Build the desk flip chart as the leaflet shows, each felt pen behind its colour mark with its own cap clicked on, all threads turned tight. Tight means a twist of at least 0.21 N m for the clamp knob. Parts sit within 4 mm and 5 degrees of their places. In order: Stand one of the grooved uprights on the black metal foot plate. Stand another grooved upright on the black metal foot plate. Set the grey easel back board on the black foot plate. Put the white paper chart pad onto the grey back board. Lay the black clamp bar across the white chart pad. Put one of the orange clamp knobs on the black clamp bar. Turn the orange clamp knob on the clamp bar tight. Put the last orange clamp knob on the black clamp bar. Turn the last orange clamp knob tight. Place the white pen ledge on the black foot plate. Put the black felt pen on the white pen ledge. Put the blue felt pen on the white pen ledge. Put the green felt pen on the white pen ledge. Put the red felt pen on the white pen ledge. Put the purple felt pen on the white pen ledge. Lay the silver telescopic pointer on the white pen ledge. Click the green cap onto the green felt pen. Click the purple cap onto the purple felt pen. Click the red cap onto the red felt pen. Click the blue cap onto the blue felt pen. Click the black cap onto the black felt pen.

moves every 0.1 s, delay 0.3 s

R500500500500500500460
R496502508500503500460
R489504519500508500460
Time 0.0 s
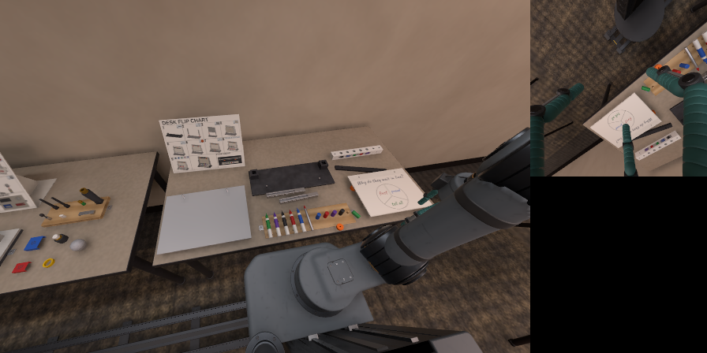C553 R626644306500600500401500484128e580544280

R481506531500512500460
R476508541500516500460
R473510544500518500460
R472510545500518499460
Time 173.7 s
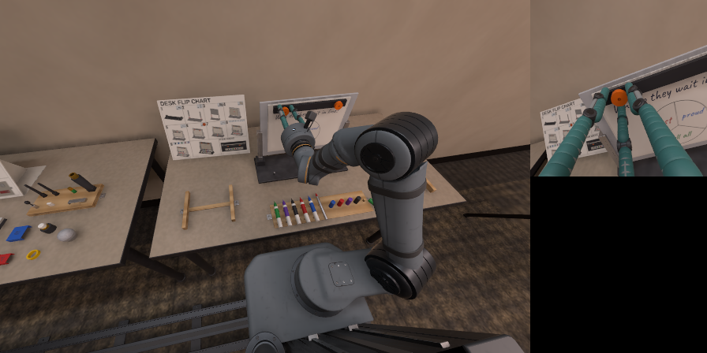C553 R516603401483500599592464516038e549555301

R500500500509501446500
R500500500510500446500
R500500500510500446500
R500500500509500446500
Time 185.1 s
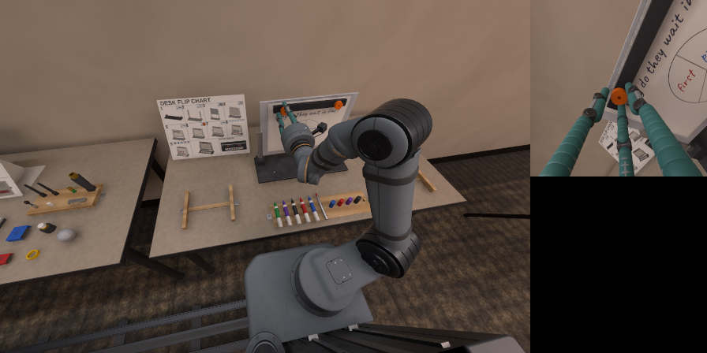C553 R516603401483500599596523516038e547552306

R500500500
hold
R500500500500500501462
R500500500
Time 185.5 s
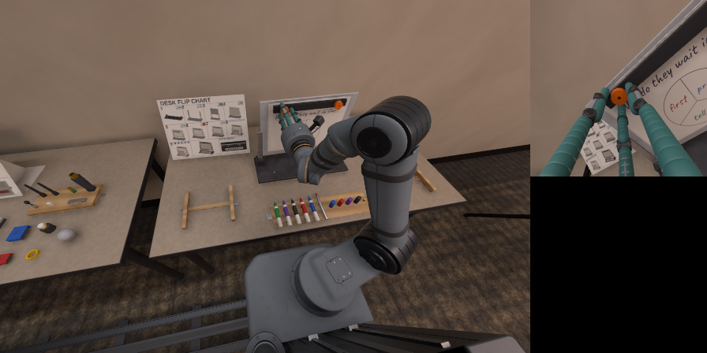C553 R516603401483500599598505517038e547552306

hold
hold
hold
hold
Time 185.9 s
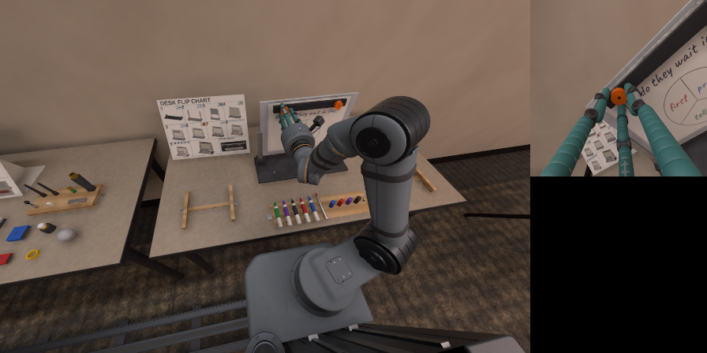C553 R516603401483500599598506517032e547552306

hold
hold
R500499500498500512500
R500499500494500534500
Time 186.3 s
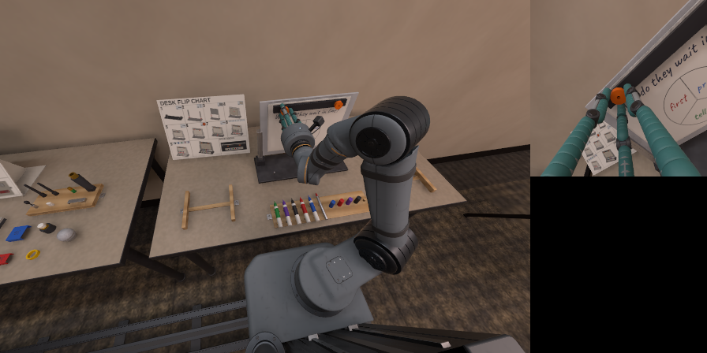C553 R516604401483500599598506517031e547552306

R500499499492500549500
R500499499491500553500e502504494
R500499500491500554500
R500499500491500554500
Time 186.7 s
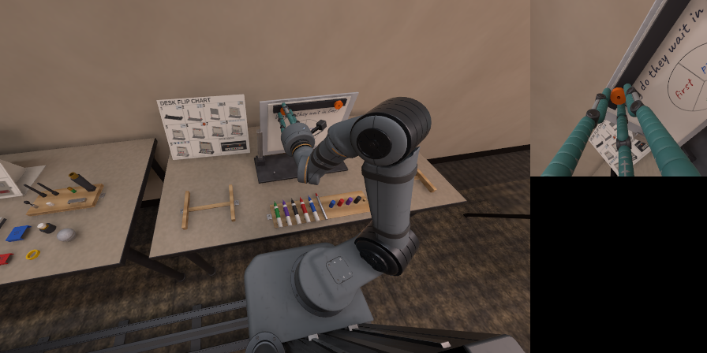C553 R516604401483500599590540515031e547552306

R500499500491500554500
R500499500491500554500
R500499499491501553500
R500499500491501553500
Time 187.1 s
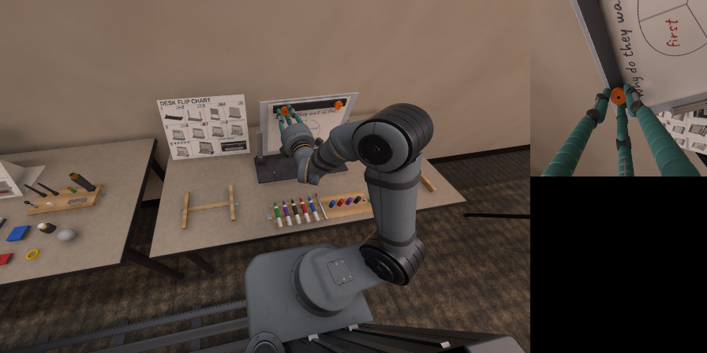C553 R516604401483500599521598503031e548554303

R500499500491500554500
R500499499491500554500
R500499500491500554500
R500499500491500554500e499499503
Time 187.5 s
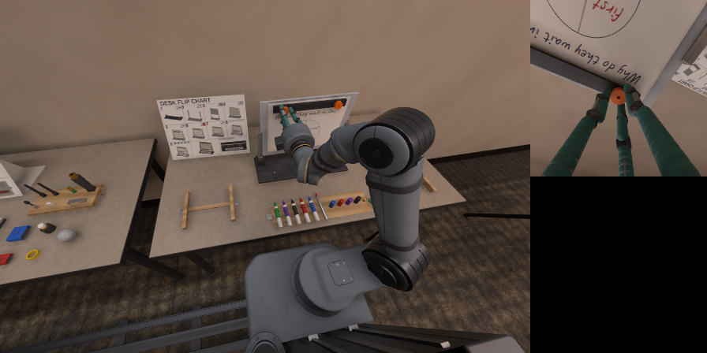C553 R516604401483500599452587492031e548554302

R500499499491500554500
R500499500491501554500
R500499499491501554500e499499500
R500499499491500554500
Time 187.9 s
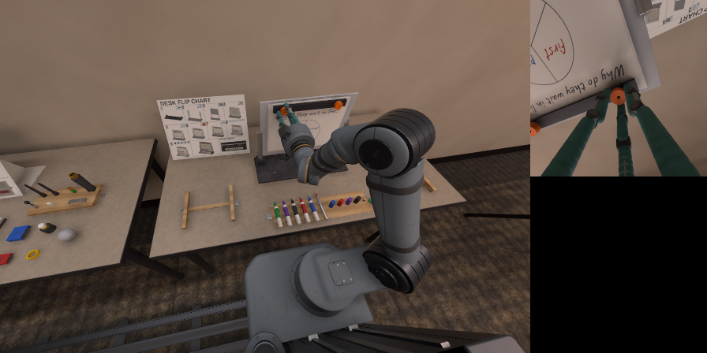C553 R516604400483500599402512483031e548554302

R500499501491500554500
R500499499491500554500e500500500
R500499499491500554500
R500499500491500554500
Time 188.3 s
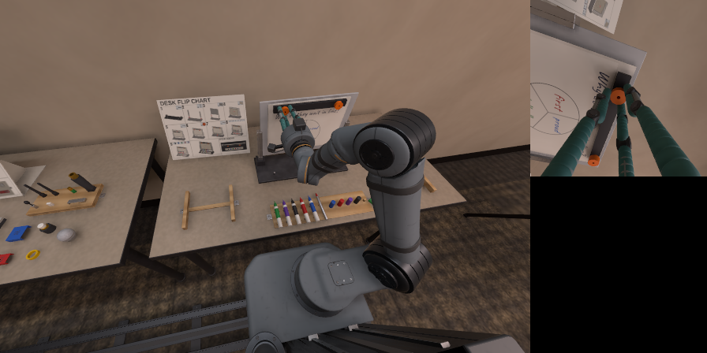C553 R516604401483500599426434488031e548555301

R500499499491500554500e499499502
R500499499491501554500
R500499501490501553500
R500499499491501554500e499500500
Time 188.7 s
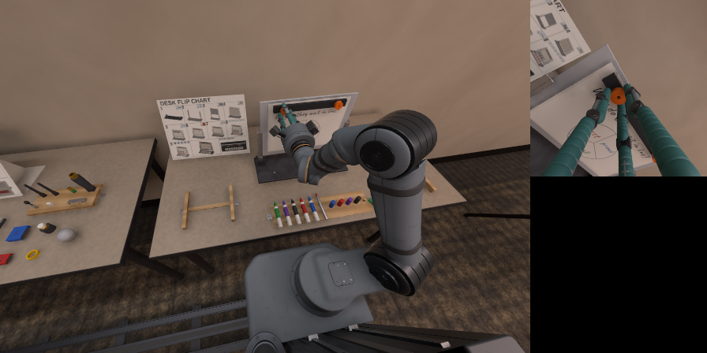C553 R516604401483500599499400500030e548555302

R500499499491501554500
R500499500491501554500
R500499499493501541500
R500499499497500519500
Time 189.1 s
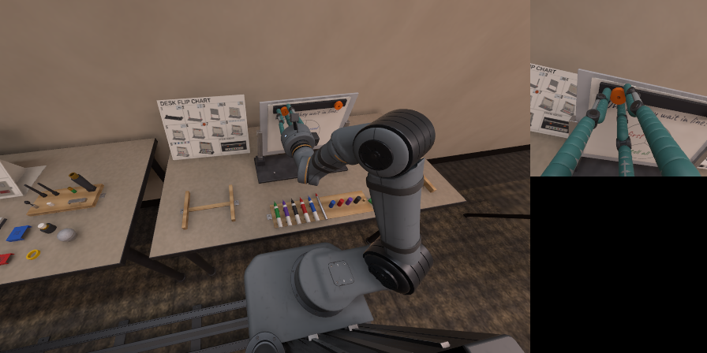C553 R516604401483500599572432513031e548555301

R500499500499500505500
hold
hold
hold
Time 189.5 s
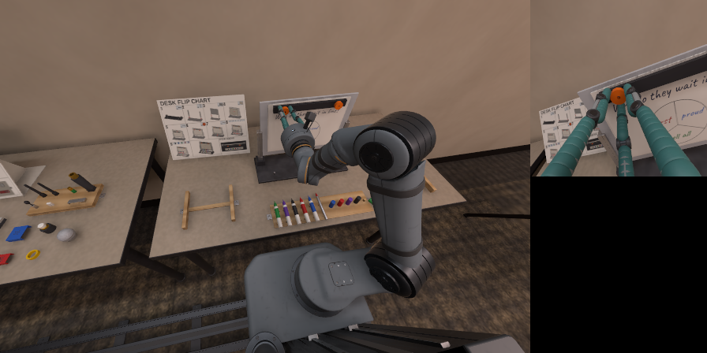C553 R516604401483500599592464516030e549555301

hold
R501498499
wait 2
R501498499500501500510
R501498499500501500507
hold
R500501499500500500500
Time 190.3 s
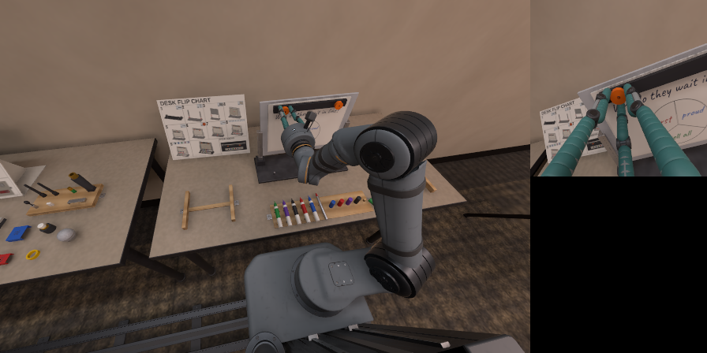C553 R516604401483500599592464516030e549555301

R500501499502500488500
R500501499506500466500
R500501500509500451500
R500501501509500446500
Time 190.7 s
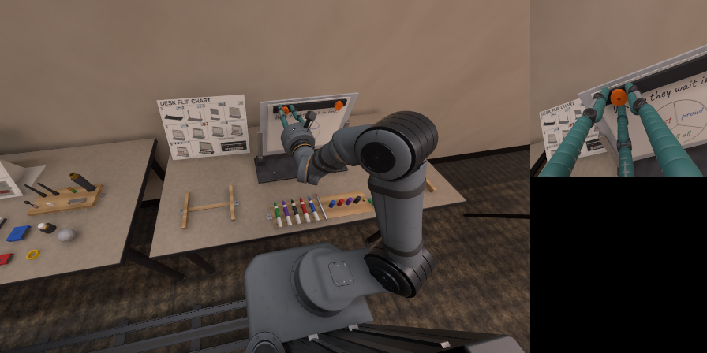C553 R516603401484500599592464515038e549555301

R500500500509500446500
R500500500510500447500
R500500500510500446500
R500500501509500446500
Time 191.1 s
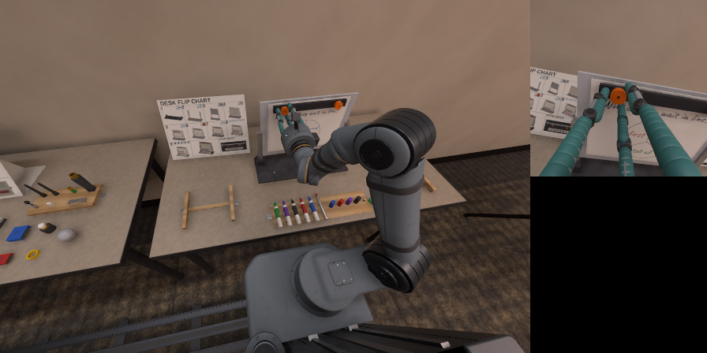C553 R516603400483500599551414509038e548554302

R500500500509500446500
R500500500510500446500
R500500500510500447500
R500500500510500447500e500500500
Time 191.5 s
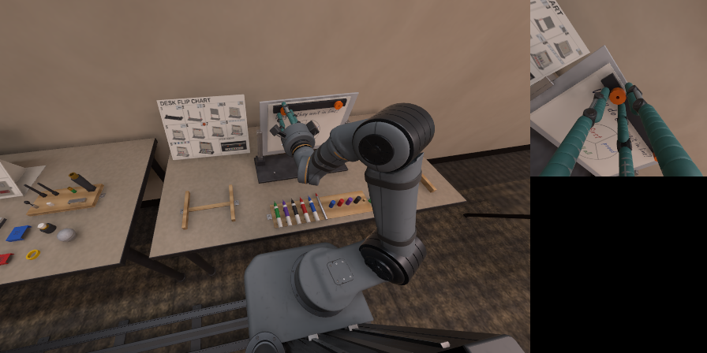C553 R516603400483500599462408494038e548553304

R500500500509501446500
R500499499509501446500e499500499
R499500500509500446500
R500500500509499446500e501501500
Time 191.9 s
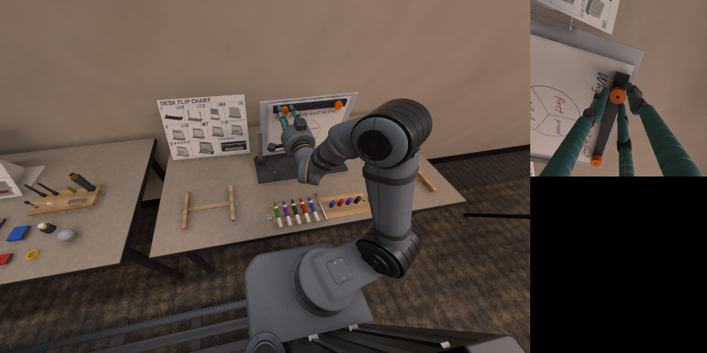C553 R517603400483500599407467484038e547552305

R501500500510500447500
R500500500510500447500e499501501
R499500501509500446500e501501498
R500500500509500446500
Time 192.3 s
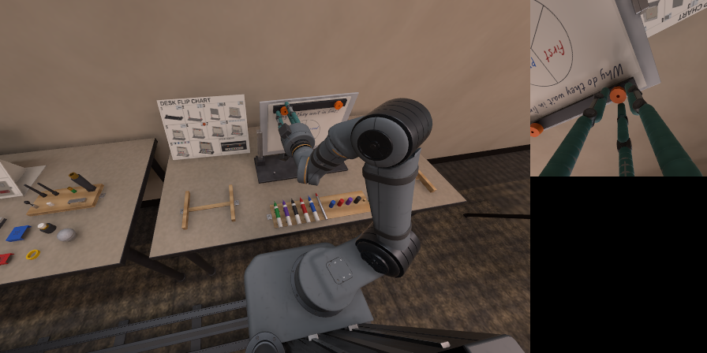C553 R516603400483500599409539485038e548552305

R501500499509500446500e501500499
R500500500509500446500
R500500500510500447500
R500500500510500447500e500501499
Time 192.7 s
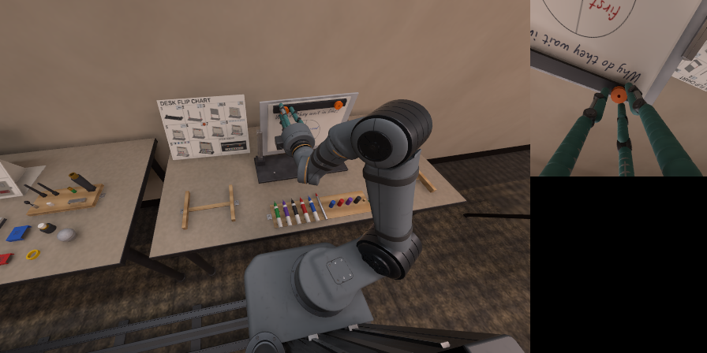C553 R516603400483500599477597496038e548552305

R500500501510500446500
R500499499510500446500
R500500500509501446500e499500499
R500500501509501447500
